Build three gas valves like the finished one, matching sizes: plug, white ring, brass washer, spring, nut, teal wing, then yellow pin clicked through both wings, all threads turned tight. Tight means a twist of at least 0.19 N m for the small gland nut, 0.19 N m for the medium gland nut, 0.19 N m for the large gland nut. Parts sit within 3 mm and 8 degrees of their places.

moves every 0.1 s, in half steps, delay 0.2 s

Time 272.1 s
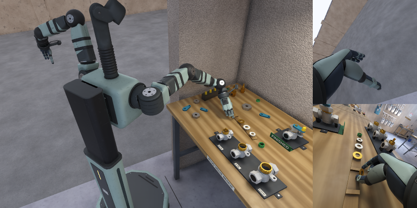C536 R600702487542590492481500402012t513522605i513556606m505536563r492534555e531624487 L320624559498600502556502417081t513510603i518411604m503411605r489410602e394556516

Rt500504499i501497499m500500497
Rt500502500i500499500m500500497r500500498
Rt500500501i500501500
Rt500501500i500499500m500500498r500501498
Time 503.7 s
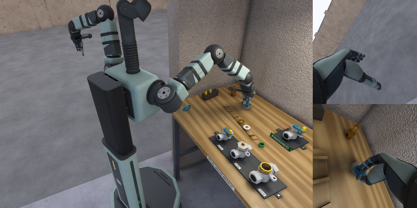C536 R620689499500600500564500577019t511522605i519554605m505553605r492536547e557591467 L362624587498600502541502409081t513510603i518411604m503411605r489410602e428556532

R461472393500514500500
R461474393498514500500
R461474393498514500500
R458474391498516500500
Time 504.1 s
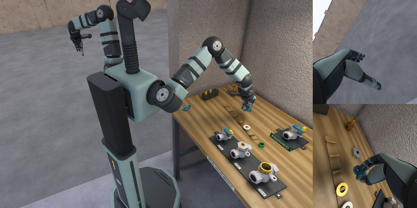C536 R612682474501600500573500569019t511522605i519554605m505553605r492536547e553580460 L362624587498600502541503409081t513510603i518411604m503411605r489410602e428556532

R459476393500516500500
R458476391500514500500e490470447
R460478391500514500500
R461478393500514502500
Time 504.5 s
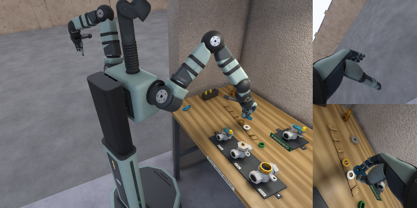C536 R605677454501600499579499561019t511522605i519554605m505553605r492536547e551572448 L362624587498600502541502409081t513510603i518411604m503411605r489410602e428556532

R459480393500514502500
R459484393498514500500
R461488397498514500500
R465492408500514500500e504502463
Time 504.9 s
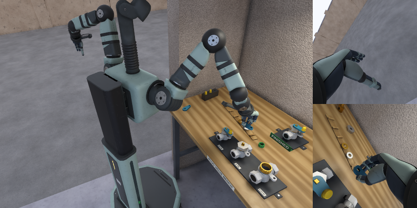C536 R596672428502600499586499551019t511522605i519554605m505553605r492536547e548567434 L362624586498600502541503409081t513510603i518411604m503411605r489410602e429556532

R472498425500512500500e514510475
R479512447
R489522467498504500500
R493526483
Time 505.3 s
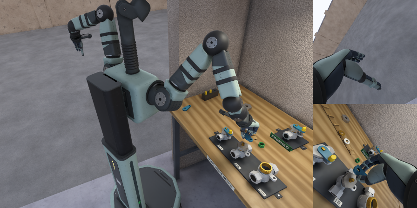C536 R590672412502600498590499544019t511522605i519554605m505553605r492536547e550568426 L362624587498600502541503409081t513510603i518411604m503411605r489410602e429556532

R497522494
R498512500
hold
hold
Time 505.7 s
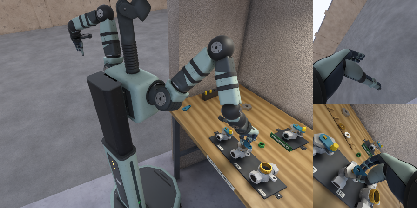C536 R589676410501600497590500543019t511522605i519554605m505553605r492536547e552571423 L362624586498600502541503409081t513510603i518411604m503411605r489410602e429556532

hold
hold
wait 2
R500500498502502498500
R502500498504504497500
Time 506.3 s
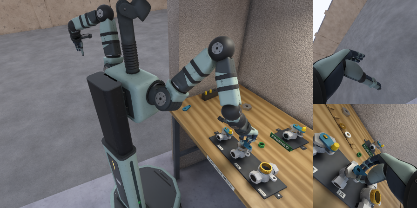C536 R589676410502600497590500543019t511522605i519554605m505553605r492536547e552571423 L362624587498600502541503409081t513510603i518411604m503411605r489410602e429556532

hold
hold
R498502500
R498506500500502500500
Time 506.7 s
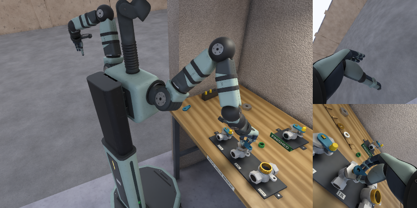C536 R590676410502600499591498541019t511522605i519554605m505553605r492536547e552571422 L362624586498600502541503409081t513510603i518411604m503411605r489410602e429556532

R500506500500508500500
R500502498500512500500
R500500498500502500500
R498498498500490500500
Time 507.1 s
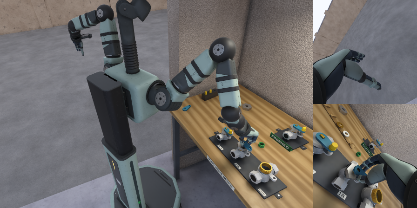C536 R590678410502600499593498537019t511522605i519554605m505553605r492536547e553572422 L362624586498600502541503409081t513510603i518411604m503411605r489410602e429556532

R498498498500484500500
R496498499500484500500
R496500501500496500500
R496500503500508500500
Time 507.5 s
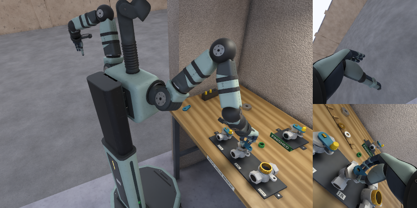C536 R590678410502600499589498546019t512522605i519554605m505553606r492536547e553572420 L363624586498600502541503409081t513510603i518411604m503411605r489410602e429556532

R496502501500510500500
R498504498
hold
hold
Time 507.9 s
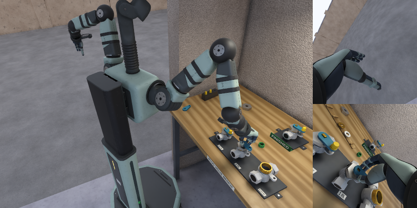C536 R590678410502600499591499541019t511522605i519554605m505553606r492536547e554572421 L362624587498600502541503409081t513510603i518411604m503411605r489410602e429556532

hold
hold
hold
Rt502515496
